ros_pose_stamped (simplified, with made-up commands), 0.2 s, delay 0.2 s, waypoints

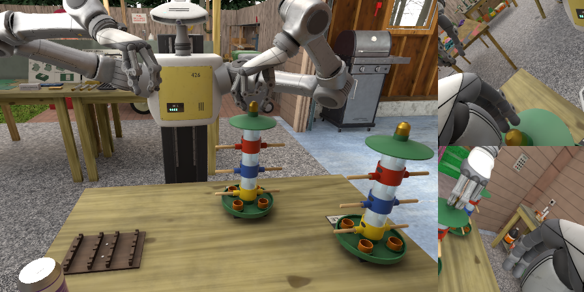R 526 -128 382, 18 19 -96, 67 69 26, 38, tips 14 24 134, 26 78 135, 7 78 136, -11 43 71. L 536 144 331, 0 0 -100, 27 96 0, 32, tips 15 -27 134, 26 -75 135, 6 -76 135, -11 -43 71. Base. Camera 1180 -81 513, -89 19 -41, 20 98 1
right_pose: {position: {x: 0.5258, y: -0.1280, z: 0.3821}, orientation: {x: 0.371, y: 0.919, z: 0.123, w: 0.051}}
right_gripper: {position: 0.0377}
right_thumb: {thumb_x: 0.0142, thumb_y: 0.0239, thumb_z: 0.1342}
right_index: {index_x: 0.0256, index_y: 0.0777, index_z: 0.1354}
right_middle: {middle_x: 0.0068, middle_y: 0.0779, middle_z: 0.1357}
right_ring: {ring_x: -0.0106, ring_y: 0.0433, ring_z: 0.0714}
left_pose: {position: {x: 0.5357, y: 0.1441, z: 0.3314}, orientation: {x: -0.136, y: -0.991, z: -0.002, w: 0.002}}
left_gripper: {position: 0.0321}
left_thumb: {thumb_x: 0.0147, thumb_y: -0.0272, thumb_z: 0.1343}
left_index: {index_x: 0.0256, index_y: -0.0753, index_z: 0.1352}
left_middle: {middle_x: 0.0065, middle_y: -0.0757, middle_z: 0.1349}
left_ring: {ring_x: -0.0106, ring_y: -0.0433, ring_z: 0.0711}
base: {forward: 0.0000, left: 0.0000, turn_left: 0.000}

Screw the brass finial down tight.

right_pose: {position: {x: 0.5260, y: -0.1281, z: 0.3820}, orientation: {x: 0.376, y: 0.917, z: 0.123, w: 0.052}}
right_gripper: {position: 0.0380}
right_thumb: {thumb_x: 0.0143, thumb_y: 0.0238, thumb_z: 0.1342}
right_index: {index_x: 0.0253, index_y: 0.0776, index_z: 0.1352}
right_middle: {middle_x: 0.0068, middle_y: 0.0782, middle_z: 0.1358}
right_ring: {ring_x: -0.0106, ring_y: 0.0433, ring_z: 0.0715}
left_pose: {position: {x: 0.5362, y: 0.1450, z: 0.3311}, orientation: {x: 0.042, y: -0.999, z: 0.001, w: -0.001}}
left_gripper: {position: 0.0272}
left_thumb: {thumb_x: 0.0147, thumb_y: -0.0332, thumb_z: 0.1333}
left_index: {index_x: 0.0256, index_y: -0.0733, index_z: 0.1352}
left_middle: {middle_x: 0.0065, middle_y: -0.0737, middle_z: 0.1349}
left_ring: {ring_x: -0.0107, ring_y: -0.0436, ring_z: 0.0706}
base: {forward: -0.0005, left: -0.0001, turn_left: 0.000}
